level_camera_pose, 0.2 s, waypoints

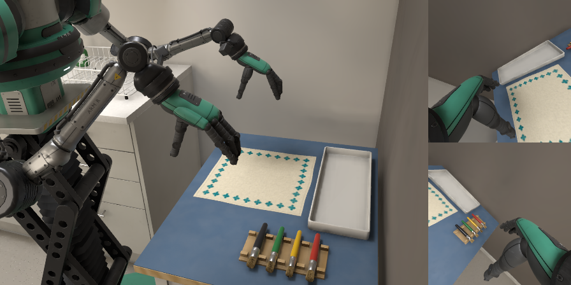R -43 377 644, 0 100 0, 99 0 -15, 96, tips 15 -12 123, 21 106 124, 4 106 125, -13 107 122, -28 104 102. L 108 459 1109, 0 100 0, -99 0 14, 96, tips 15 12 123, 21 -106 124, 4 -106 125, -13 -107 122, -28 -104 102. Base. Camera 705, -3 49 87, 100 6 0
R489594411500600500599500485096t500500500i500500500m500500500r500500500l500500500 L527615527500600500401500514096t500500500i500500500m500500500r500500500l500500500 B500500500

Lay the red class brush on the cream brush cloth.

B512523482
